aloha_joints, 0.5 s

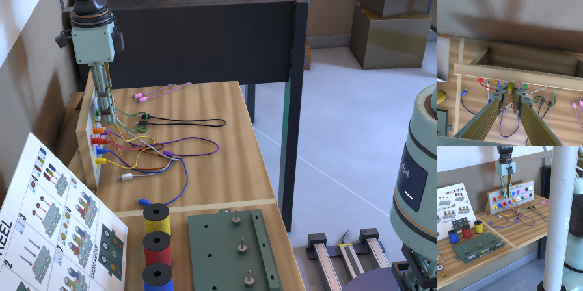R joints 15 46 94 0 40 -16, 839 -213 135, 0 0 -100, 2 -100 0, 12. Torso joints 160. Base. Camera 649 901 766, -6 -83 -56, -100 9 -2
[0.258, 0.808, 1.634, 0.000, 0.702, -0.277, 0.07, 0.160, 0.000, 0.000, 0.000]

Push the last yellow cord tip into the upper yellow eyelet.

[0.255, 0.814, 1.622, 0.001, 0.704, -0.276, 0.00, 0.160, 0.000, 0.000, 0.000]
